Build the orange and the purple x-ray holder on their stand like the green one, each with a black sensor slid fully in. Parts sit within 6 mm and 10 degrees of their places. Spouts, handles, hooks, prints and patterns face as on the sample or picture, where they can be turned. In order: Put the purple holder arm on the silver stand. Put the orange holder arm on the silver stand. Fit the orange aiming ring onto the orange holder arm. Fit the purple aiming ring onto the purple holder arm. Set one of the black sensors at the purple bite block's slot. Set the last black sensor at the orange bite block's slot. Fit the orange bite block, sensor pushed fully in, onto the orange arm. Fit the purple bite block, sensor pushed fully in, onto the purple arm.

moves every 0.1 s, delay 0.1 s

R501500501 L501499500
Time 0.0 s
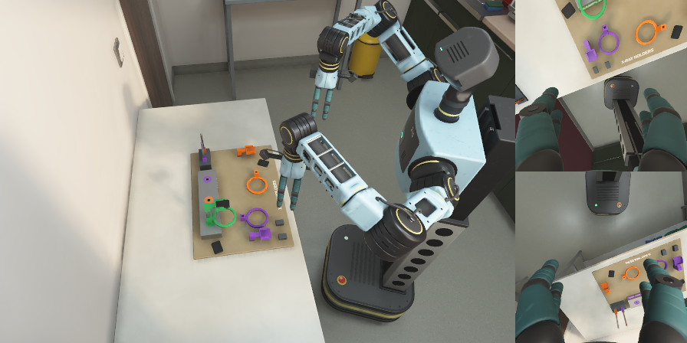C552 R557689474500600500476500403112t519434631i519566631m481566631r481434631e606647532 L528699395500600500524500597112t519566631i519434631m481434631r481566631e575657336

R502497500 L501497501
R502490500e499491500 L502490501e499491501
R502481500e499482500 L502481501e499481501
R501472501e499474500 L502472500e499473501
R502467501e499471499 L502467500e499470502
R501466501e500470498 L501466500e499470502
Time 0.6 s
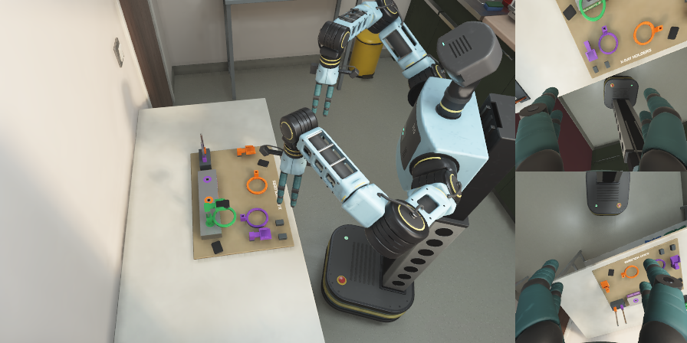C552 R557682474500600500476500403112t519434631i519566631m481566631r481434631e606640532 L528692395500600500524500597112t519566631i519434631m481434631r481566631e575650336

R501469500e499472498 L501468501e499471502
R501474500e499474500 L501473501e499473501
R501481500e499477501 L501480501e499476500
R502489501
hold
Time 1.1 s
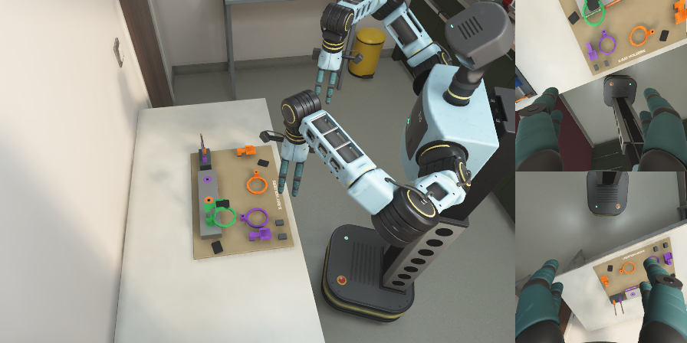C552 R557672474500600500476500403112t519434631i519566631m481566631r481434631e606631531 L528681395500600500524500597112t519566631i519434631m481434631r481566631e575641336

hold
hold
L502499500 B500500502
B502501508
L502499500 B505504519
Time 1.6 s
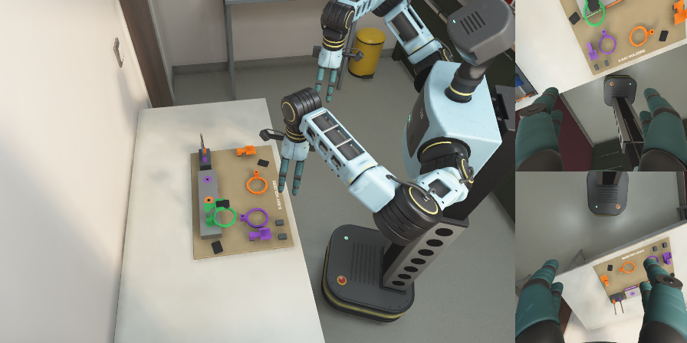C552 R557671474500600500476500403112t519434631i519566631m481566631r481434631e606629532 L528681394500600500524500597112t519566631i519434631m481434631r481566631e575639336

B508506531
B511508542
B513509552
B515511561
B517513568
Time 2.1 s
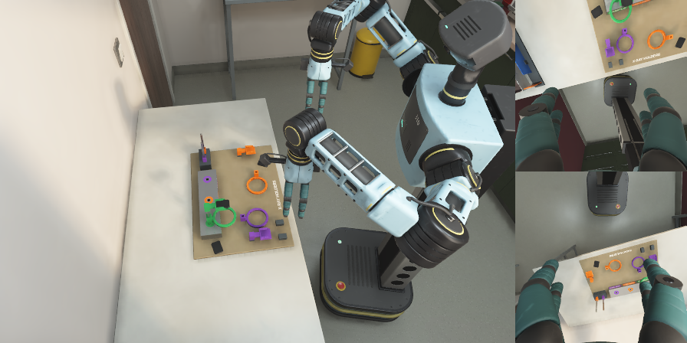C552 R546671457500600500491500400112t519434631i519566631m481566631r481434631e589629523 L529681374500600500509500600112t519566631i519434631m481434631r481566631e583639325

B518514573
B519515576
B519515579
B519515579
B519515578
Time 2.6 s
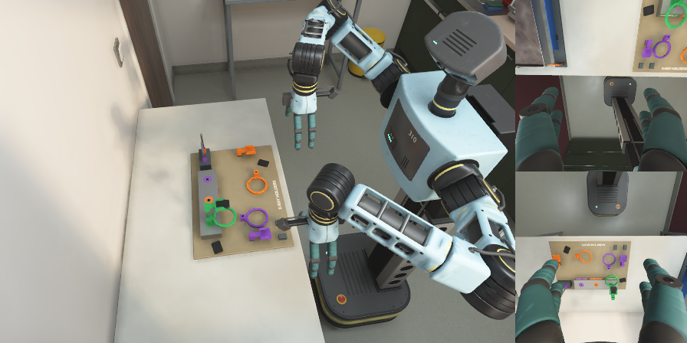C552 R532671421500600500519500402112t519434631i519566631m481566631r481434631e556629497 L539681336500600500481500598112t519566631i519434631m481434631r481566631e604639304

B518514575
B517513570
B516512563
B514511555
B511509546
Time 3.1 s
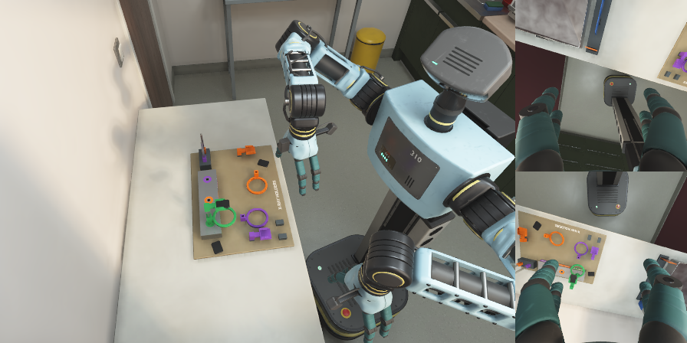C552 R529671384500600500543500410112t519434631i519566631m481566631r481434631e531629463 L558681305500600500456500590112t519566631i519434631m481434631r481566631e630639291

B509506536
B507504525
B503502514
hold
hold
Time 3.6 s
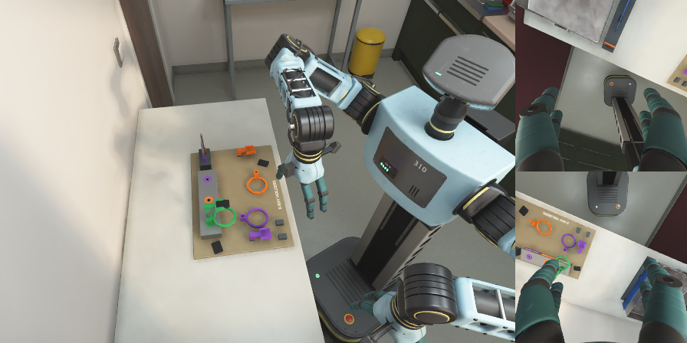C552 R531671371500600500552500415112t519434631i519566631m481566631r481434631e524629446 L567681294500600500447500585112t519566631i519434631m481434631r481566631e642639287

hold
hold
hold
R495504507500511500500t500506500i500494500m500494500r500506500
R489508516500523500500t500512500i500488500m500488500r500512500
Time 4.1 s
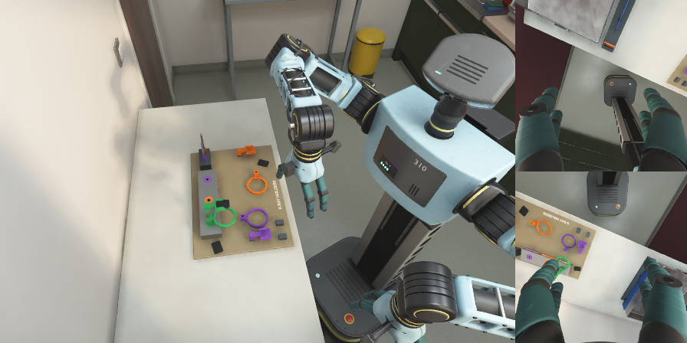C552 R531671371500600500552500415112t519434631i519566631m481566631r481434631e524629446 L567681295500600500448500585112t519566631i519434631m481434631r481566631e642639287

R481513527500537500500t500512500
R475517534500548500500t500511500i500489500m500489500r500511500e498505533
R471520537500555500500t500511500i500489500m500489500r500511500e500505536
R470521538500558500500t500511500i500489500m500489500r500511500e501506536
R470522538500558500500t500511500i500489500m500489500r500511500e502509535
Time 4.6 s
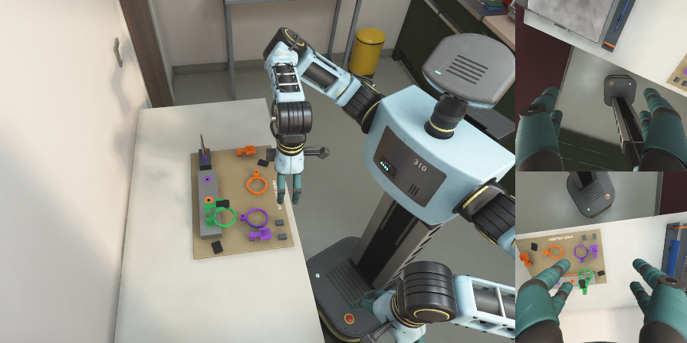C552 R521677382500600500495500400081t519452631i519549632m481549632r481451632e523631457 L567680295500600500448500585112t519566631i519434631m481434631r481566631e642639287

R470522538500559500500t500511500i500490500m500489500r500510500e502511534
R471522539500559500500t500511500i500489500m500489500r500511500e503512532
R470521539501559501500t500512500i500489500m500489500r500511500e504512530
R471521539501559500500t500512500i500489500m500489500r500511500e504513528
R470521538501559501500t500513499i500488499m500488499r500512499e504513526
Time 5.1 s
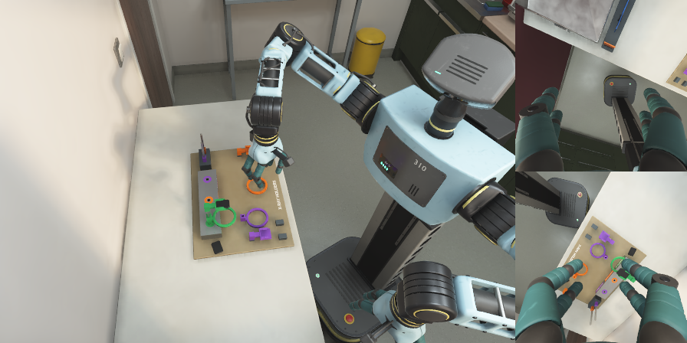C552 R508686398500600500422500438048t519470632i519534632m481534632r481466632e524635472 L567680295500600500448500585112t519566631i519434631m481434631r481566631e642639287

R470522538500559500500t500506499i500487499m500487499r500513499e504515525
R470522538500559501500t500505500i500494500m500494500r500506500e503521524
R470522538501559501500i500495500m500495500r500505500
R471522538501559500500t500503499i500497499m500497499r500503499
R470521538501559500500t500508497i500487496m500487496r500513496e502525519
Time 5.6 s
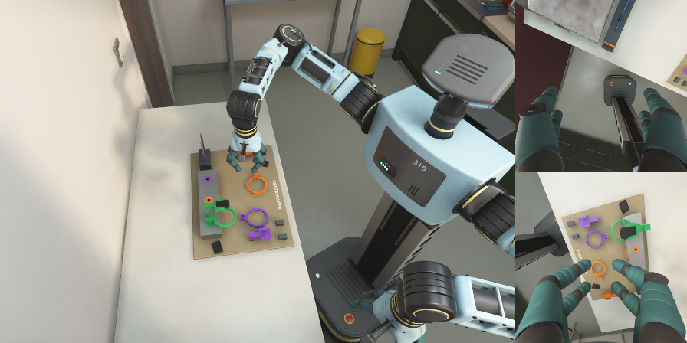C552 R495696413500600499402500517026t519480631i519522631m481522631r481478631e525643483 L567680295500600500448500585112t519566631i519434631m481434631r481566631e642639287

R471522538501559500500t500503499i500496499m500496499r500504499e503522517
R470521538501559501500t500505499i500492498m500492498r500508498e502523514
R470521538501559501500t500496502i500504502m500505502r500496502
R470521538501559501500
R470522538501559501500m500505502
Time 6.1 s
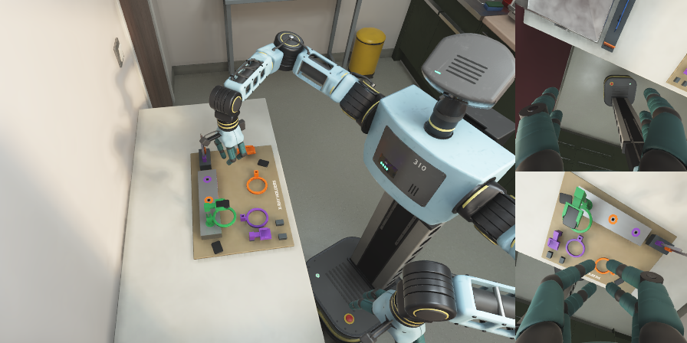C552 R482705428501600500448501585016t519484630i519516630m481516630r481484630e527652490 L567680295500600500448500585112t519566631i519434631m481434631r481566631e642639287

R470522538501559501500
R470521537501559501500
R470521537500559501500
R472520536500557501500
R477516529500545501500
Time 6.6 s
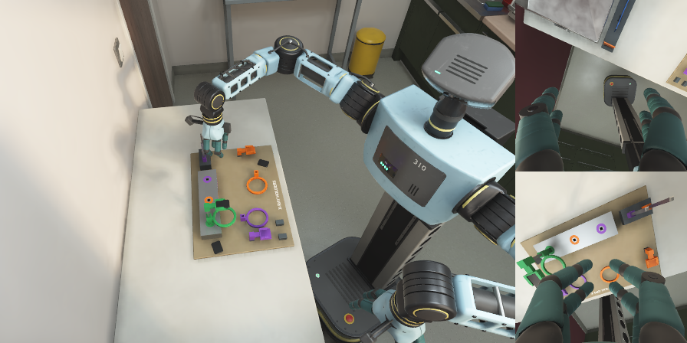C552 R469714444501600500530500595022t519481631i519519631m481519631r481481631e528657493 L567680295500600500448500585112t519566631i519434631m481434631r481566631e642639287

R484511521501532501500
R489507514501522501500
R492506510501518501500
R493507506500516500500e496483491
R493505508500514500500e497472488
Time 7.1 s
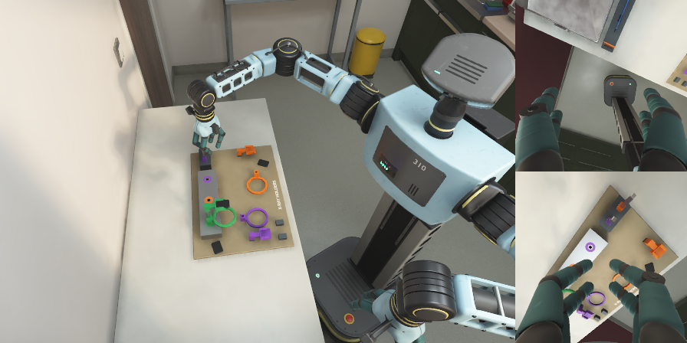C552 R463719452500600500567500574022t519481631i519519631m481519631r481481631e527659493 L567680295500600500448500585112t519566631i519434631m481434631r481566631e642639287

R495501508e498474490
hold
hold
R501499501500501500500
hold
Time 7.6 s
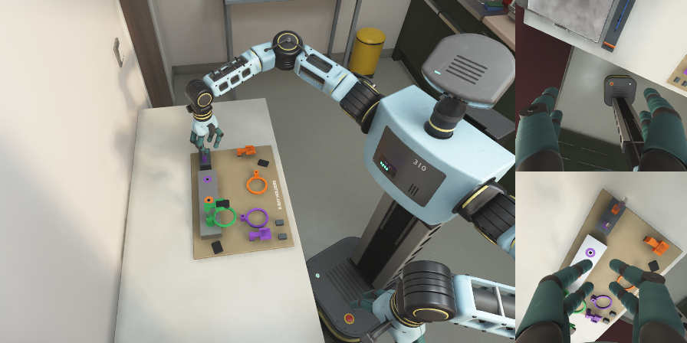C552 R461720454500600500574500567022t519481631i519519631m481519631r481481631e527652491 L567680295500600500448500585112t519566631i519434631m481434631r481566631e642639287

R501499500
hold
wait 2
R503498501
hold
hold
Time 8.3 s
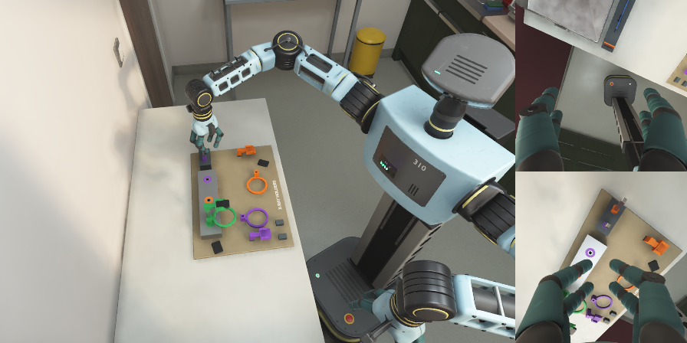C552 R461720454501600500575500566022t519481631i519519631m481519631r481481631e527652491 L567680295500600500448500585112t519566631i519434631m481434631r481566631e642639287

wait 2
R501500499500499501500
R498504498499497503500
R494510496497494506500
R489516493495490510500e502512506
R484520490493486515500e504519510
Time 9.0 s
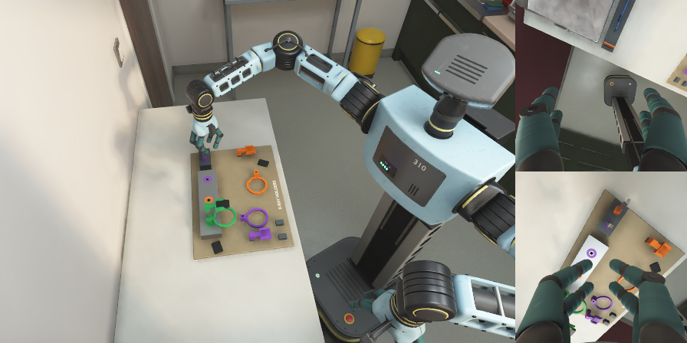C552 R460721453498600499573502569022t519481631i519519631m481519631r481481631e527653491 L567680295500600500448500585112t519566631i519434631m481434631r481566631e642639287

R480522489492482521500e506525514
R476520489491478527500e511526518
R472514491491475533500e516527522
R470504494492473539500e522527525
R470489500495472547500
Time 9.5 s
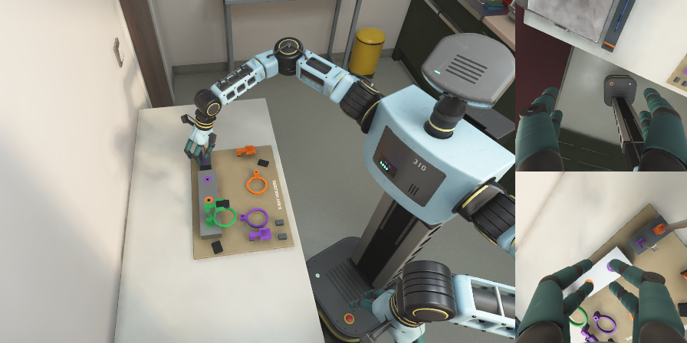C552 R451730448472595484548529583022t519481631i519519631m481519631r481481631e530662497 L567680295500600500448500585112t519566631i519434631m481434631r481566631e642639287

R473470507499470554500e537524531
R479448514506469561500e543520532
R487426515515465569500e544511529
R496408506528460578500e536498522
R506403486541455584500e522490513
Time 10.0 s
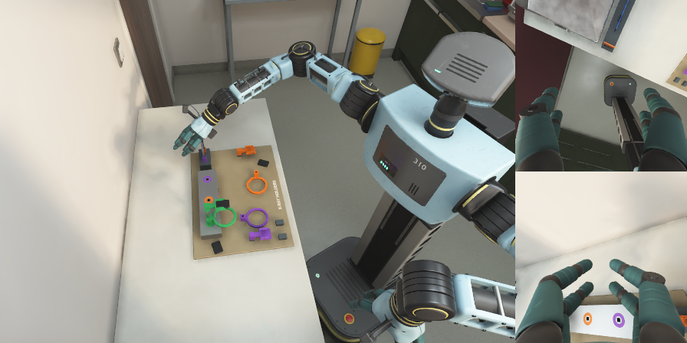C552 R438716450426554461480538590022t519481631i519519631m481519631r481481631e545671509 L567680295500600500448500585112t519566631i519434631m481434631r481566631e642639287

R517411463552452587500
R529433444561450587500
R536459438566450587500
R540483442567450588500
R541507453566450587500
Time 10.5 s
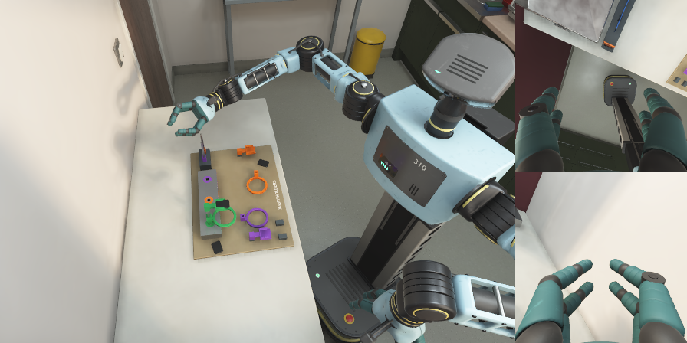C552 R446682433440502420456416531022t519481631i519519631m481519631r481481631e546668510 L567680295500600500448500585112t519566631i519434631m481434631r481566631e642639287

R539528467565449583500
R534544484562447578500
R525554502560446570500
R515557520558446561500
R506555535555447551500
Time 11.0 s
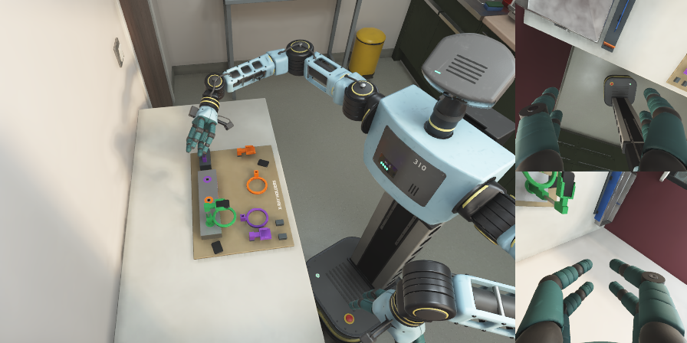C552 R461696423488542410568438461022t519481631i519519631m481519631r481481631e537668504 L567680295500600500448500585112t519566631i519434631m481434631r481566631e642639287

R499547546552450542500
R494538553549453532500
R491528557546458524500
R490518556543463517500
R491510553538468512500
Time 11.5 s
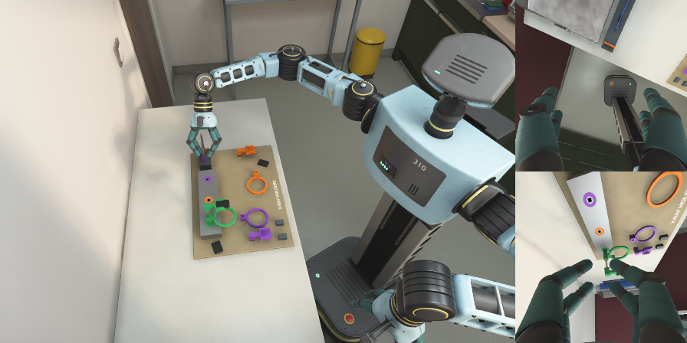C552 R460714441500586450600499498022t519481631i519519631m481519631r481481631e531668498 L567680295500600500448500585112t519566631i519434631m481434631r481566631e642639287

R492503546533474507500
R493499539527479504500
R495497531521485502500
R497496522515489501500
R499497513510494501500
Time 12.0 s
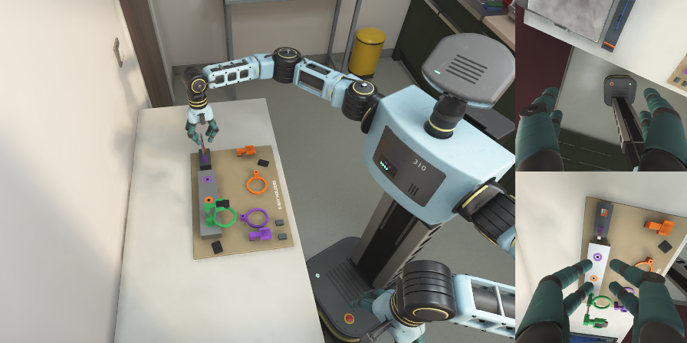C552 R456717461500600492593503536022t519481631i519519631m481519631r481481631e527667494 L567680295500600500448500585112t519566631i519434631m481434631r481566631e642639287

hold
R501498502
hold
hold
hold
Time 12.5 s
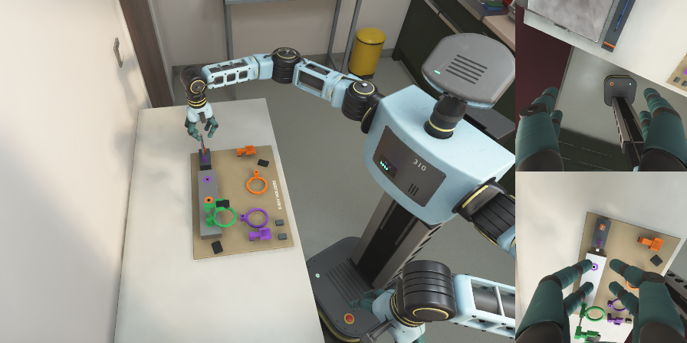C552 R456716464500600500591500541022t519481631i519519631m481519631r481481631e527667493 L567680295500600500448500585112t519566631i519434631m481434631r481566631e642639287

R498511500500508500500
R495524499500516500500
R493532499500520500500
R494532498500519500500
R497522499
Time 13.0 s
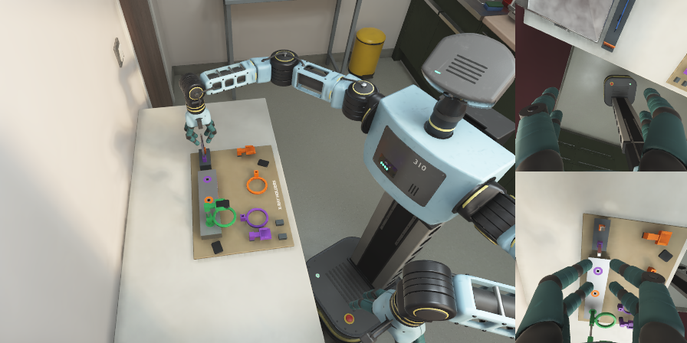C552 R454725464501600500597499523022t519481631i519519631m481519631r481481631e525669491 L567680295500600500448500585112t519566631i519434631m481434631r481566631e642639287

hold
R501503500500502501500
hold
hold
hold
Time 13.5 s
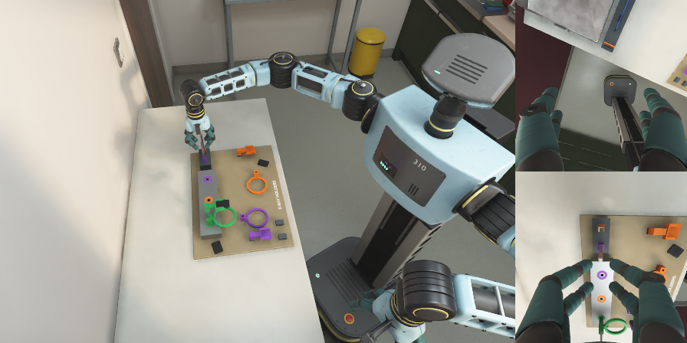C552 R453728464500600500598500517022t519481631i519519631m481519631r481481631e525670491 L567680295500600500448500585112t519566631i519434631m481434631r481566631e642639287

hold
R500512500500502500500t500505500i500495500m500495500r500505500
R500524500499503500500
R500529500t500505500i500495500m500495500r500505500
R500526500t500505500i500495500m500495500r500505500
R501516500t500505500i500495500m500495500r500505500
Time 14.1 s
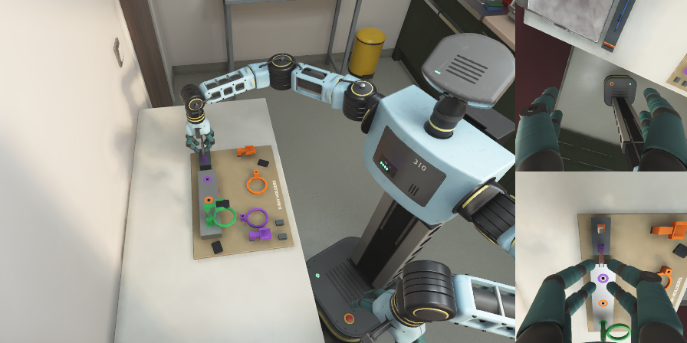C552 R453734464500600500599500515013t519485631i519515631m481515631r481485631e525671490 L567680295500600500448500585112t519566631i519434631m481434631r481566631e642639287

Rt500505500i500495500m500495500r500505500
Rt500505500i500495500m500495500r500505500
Rt500501500i500499500m500495500r500505500
Rm500495500r500505500
Rt500506497i500491496m500493497r500507497
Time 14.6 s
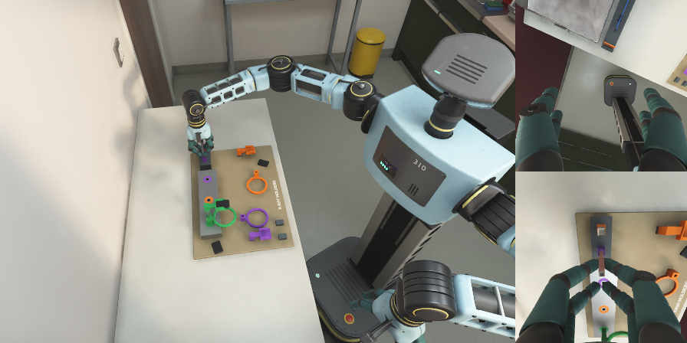C552 R453738464500600499599500515004t519491632i519511632m481508631r481492631e524672490 L567680295500600500448500585112t519566631i519434631m481434631r481566631e642639287

Rt500516492i500477488m500480488r500519488
R501498500t500524486i500466478m500470478r500530478
R502489500t500524485i500464475m500468476r500532476
R502478500t500523486r500531477
R502467500
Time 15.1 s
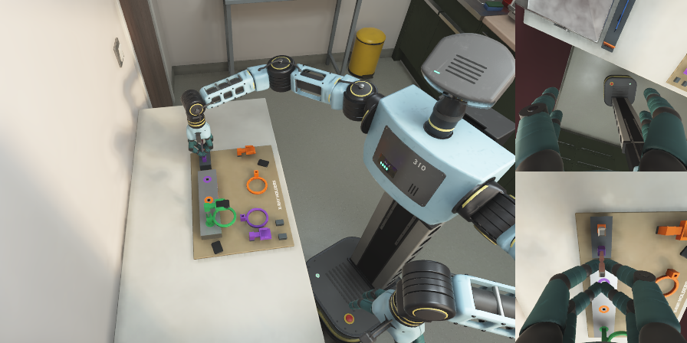C552 R452738464500600499599500515000t519493630i519509631m481505630r481495630e524672490 L567680295500600500448500585112t519566631i519434631m481434631r481566631e642639287

R502463497
R505470483
R508480466
R511492452
R513501446500499499500
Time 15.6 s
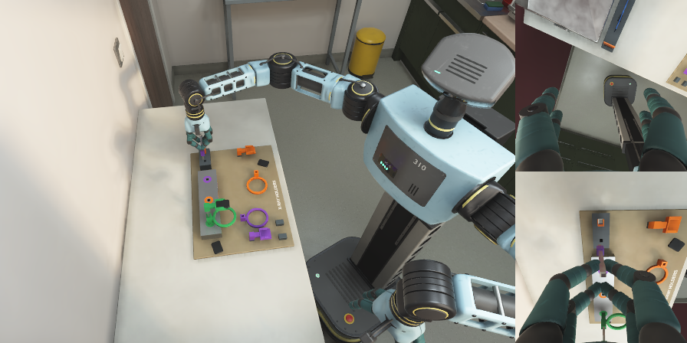C552 R454726459500600499599500515000t519493630i519509631m481505630r481495630e524670490 L567680295500600500448500585112t519566631i519434631m481434631r481566631e642639287

R512507452
R510509463
R506507479
R504504490
hold
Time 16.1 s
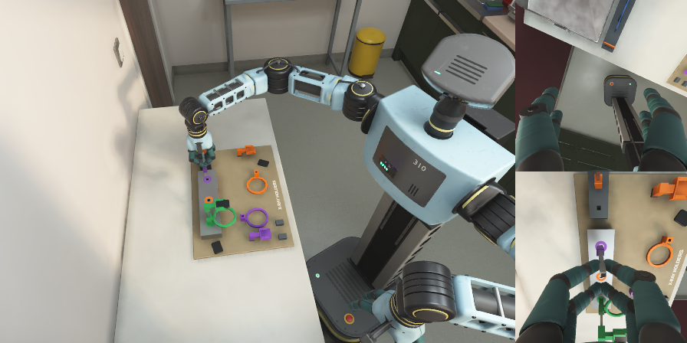C552 R457728442501600500599499516000t519493630i519509631m481505630r481495630e521671485 L567680295500600500448500585112t519566631i519434631m481434631r481566631e642639287

hold
hold
R499501500500500498500
R498503501501501495500
R499506501
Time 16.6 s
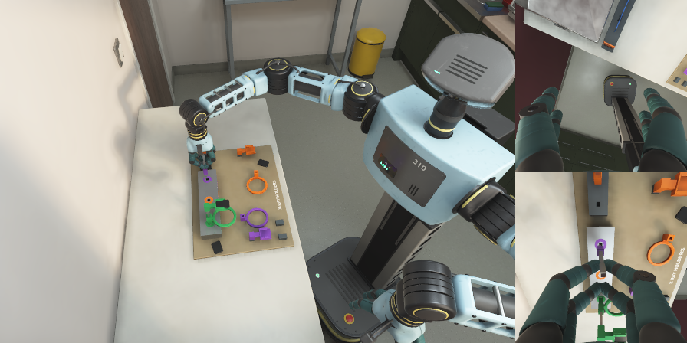C552 R458728441501600499599499516000t519493630i519509631m481505630r481495630e521671484 L567680295500600500448500585112t519566631i519434631m481434631r481566631e642639287

R501508500
R502510500500500500500
R502513500
R502518501e498503497
R501522500e497503495
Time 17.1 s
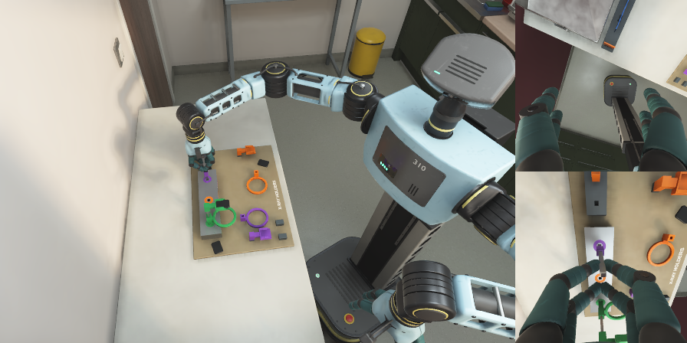C552 R457732441505600500599495515000t519493630i519509631m481505630r481495630e520672482 L567680295500600500448500585112t519566631i519434631m481434631r481566631e642639287

R501517500
hold
Rt500522488i500464474
R502500500
hold
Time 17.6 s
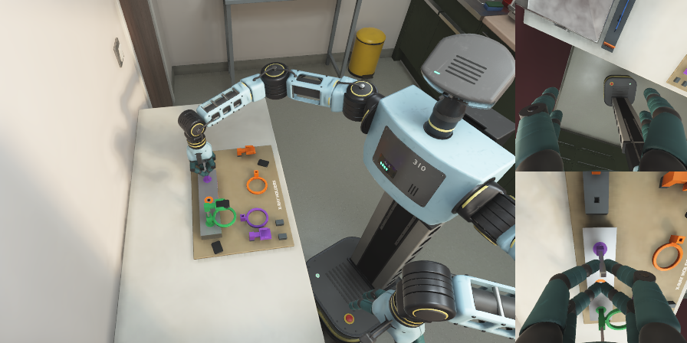C552 R457738441505600500599495515000t519493630i519509631m481505630r481495630e519673481 L567680295500600500448500585112t519566631i519434631m481434631r481566631e642639287

R501500500
Rt500512494i500480489m500483490r500517490
R501499500t500500499i500500501m500499500r500499500
Rt500498500i500502500m500502500r500498500
Rt500496500i500504500m500504500r500496500
R501492501t500490500i500510499m500511500r500490500
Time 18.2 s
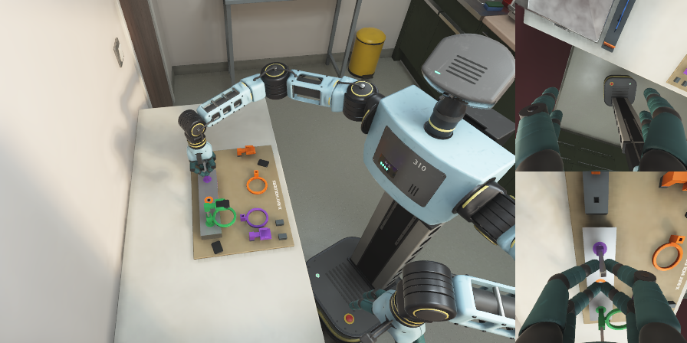C552 R457738441505600500599495515004t519491630i519511632m481506631r481493630e519673481 L567680295500600500448500585112t519566631i519434631m481434631r481566631e642639287

R501480503t500489500i500510499m500511500r500490500
R500469509t500493501i500506500m500510501r500491501
R498462519500500501500
R496465534i500499500
R493473549500501502500i500499500r500498500
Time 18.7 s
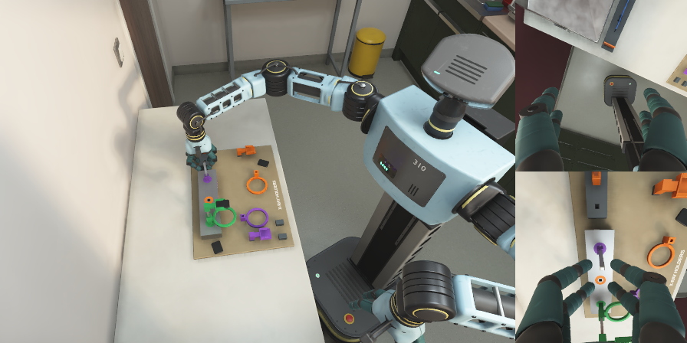C552 R457730443504600500599496515024t519481631i519520631m481518631r481482631e520671483 L567680295500600500448500585112t519566631i519434631m481434631r481566631e642639287

R491485561500501502500
R490495567500501503500
R491504562
R494512549501501502500
R496513532501501502500
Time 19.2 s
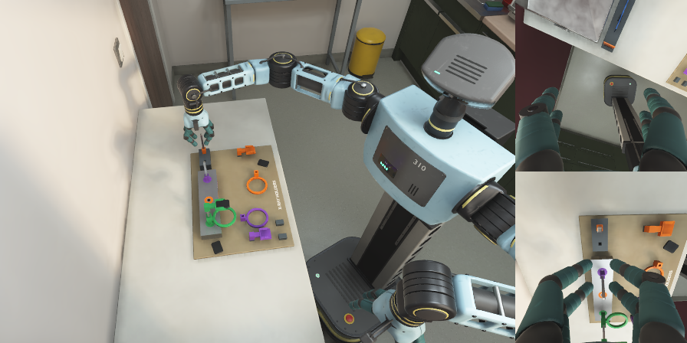C552 R452724467502600499599499514023t519481631i519520631m481519631r481481631e525669491 L567680295500600500448500585112t519566631i519434631m481434631r481566631e642639287

R499509516
hold
hold
hold
R501512500500499500500t500505500i500495500m500495500r500504500
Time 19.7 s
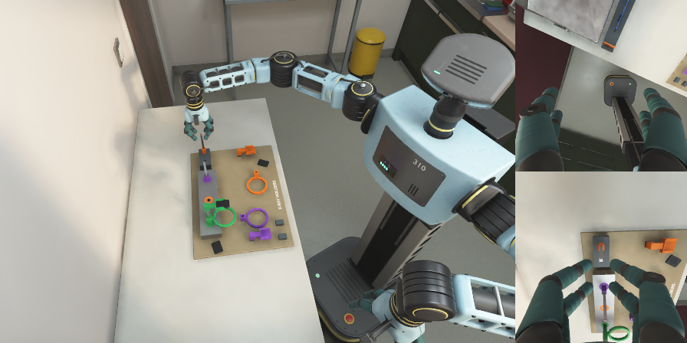C552 R451728475500600500599500513023t519481631i519520631m481519631r481480631e526670492 L567680295500600500448500585112t519566631i519434631m481434631r481566631e642639287

R501524499500498500500
R501529499t500506500i500495500m500495500r500504500
R501525499t500506500i500495500m500494500r500504500
R501516500t500506500i500495500m500495500r500504500
Rt500506500i500495500m500495500r500504500
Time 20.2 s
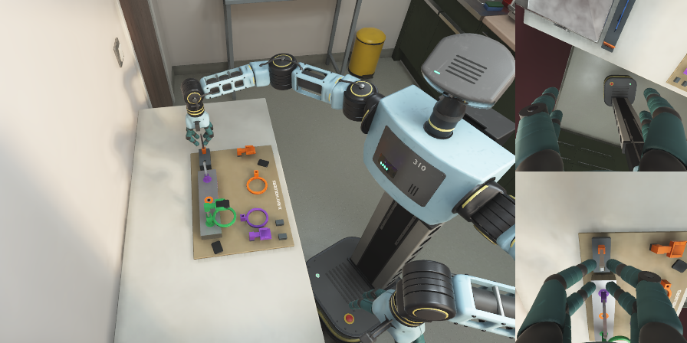C552 R451736475500600500599500515011t519487631i519514631m481514631r481485631e525672491 L567680295500600500448500585112t519566631i519434631m481434631r481566631e642639287

Rt500506500i500495500m500494500r500504500
Rt500501500i500499500m500495500r500504500
Ri500500499m500495499r500504500
Rm500497500r500504500
Rt500500499r500504500
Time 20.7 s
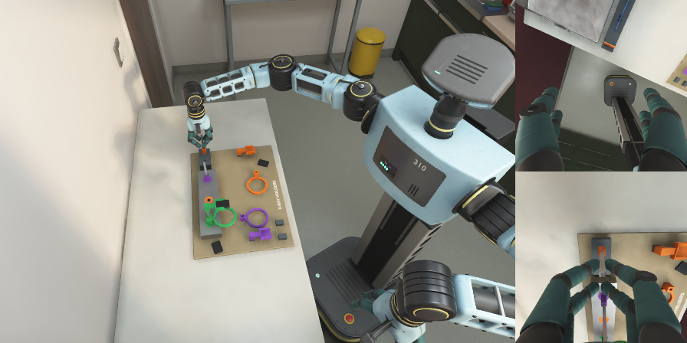C552 R451738475500600500599500515005t519491632i519512632m481506631r481490631e525672491 L567680295500600500448500585112t519566631i519434631m481434631r481566631e642639287

Rr500505500
Rt500510495i500486494m500487493r500512494
R502497500t500519490i500473485m500474483r500525484
R502488500t500525485i500465477m500465473r500533475
R502476499t500523486
R503466498t500522487m500467475
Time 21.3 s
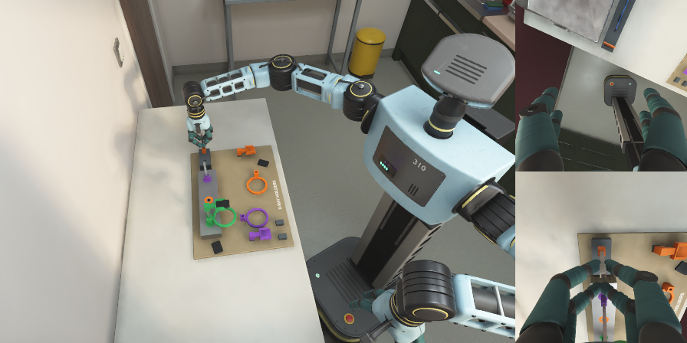C552 R451737475500600500599500515001t519494630i519511630m481504631r481494630e525672491 L567680295500600500448500585112t519566631i519434631m481434631r481566631e642639287

R505462494r500531477
R513469481i500466477
R522480467
R530491453
R534497446
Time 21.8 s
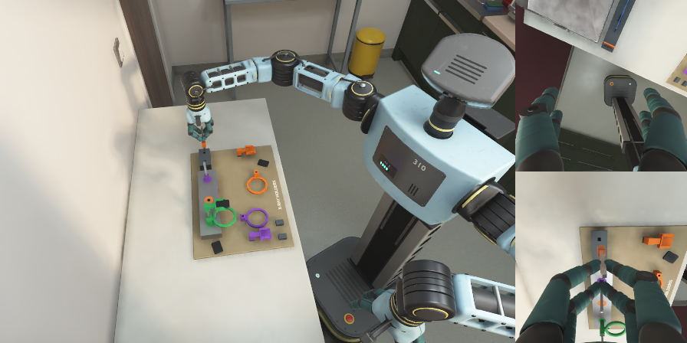C552 R454725470500600500599500515000t519494630i519511630m481504631r481495630e527669494 L567680295500600500448500585112t519566631i519434631m481434631r481566631e642639287

R531500439
R525502435e488499487
R514503432
R504503430
R496503431
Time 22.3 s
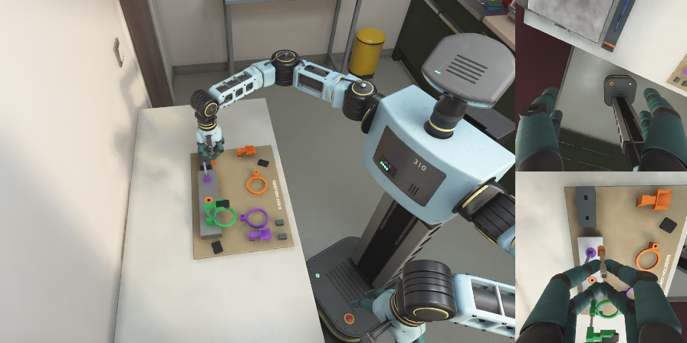C552 R465725445500600500599500515000t519494630i519511630m481504631r481495630e526669492 L567680295500600500448500585112t519566631i519434631m481434631r481566631e642639287

R491504434
R490506445
R492508459
R496506476
hold
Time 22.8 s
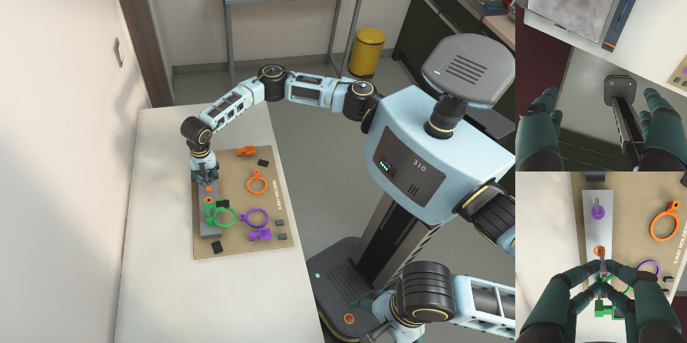C552 R462727420501600500599499515000t519494630i519511630m481504631r481495630e516671474 L567680295500600500448500585112t519566631i519434631m481434631r481566631e642639287

hold
hold
hold
hold
hold
Rt500521488i500465476
